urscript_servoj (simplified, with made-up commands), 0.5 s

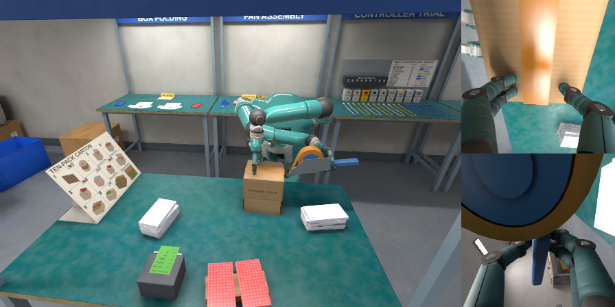R joints 119 0 -84 85 -5 -84 -77, 497 321 246, 89 46 1, -2 6 -100, 16, tips 0 -16 144, 12 18 146, -12 16 147. L joints 138 37 -97 68 -62 85 69, 573 6 203, 0 0 -100, 98 22 0, 66, tips 0 42 145, 12 -41 146, -12 -41 146. Torso joints 376. Base. Camera 1481 287 765, -81 -36 -46, -40 92 -1
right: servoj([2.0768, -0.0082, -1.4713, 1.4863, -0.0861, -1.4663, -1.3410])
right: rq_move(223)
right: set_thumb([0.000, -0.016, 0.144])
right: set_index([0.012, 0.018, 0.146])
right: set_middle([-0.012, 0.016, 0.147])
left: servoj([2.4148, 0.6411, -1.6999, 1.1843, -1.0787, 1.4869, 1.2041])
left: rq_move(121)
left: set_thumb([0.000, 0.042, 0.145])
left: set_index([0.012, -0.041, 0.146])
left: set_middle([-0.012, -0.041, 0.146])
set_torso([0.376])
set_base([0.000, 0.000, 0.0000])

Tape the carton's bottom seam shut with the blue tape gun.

right: servoj([2.0842, 0.0014, -1.4891, 1.4985, -0.0573, -1.4714, -1.3925])
right: rq_move(253)
right: set_thumb([0.000, 0.001, 0.137])
right: set_index([0.012, -0.006, 0.134])
right: set_middle([-0.012, -0.003, 0.138])
left: servoj([2.4121, 0.6453, -1.7088, 1.2099, -1.0958, 1.4640, 1.2191])
left: rq_move(118)
left: set_thumb([0.000, 0.043, 0.145])
left: set_index([0.012, -0.042, 0.148])
left: set_middle([-0.012, -0.041, 0.147])
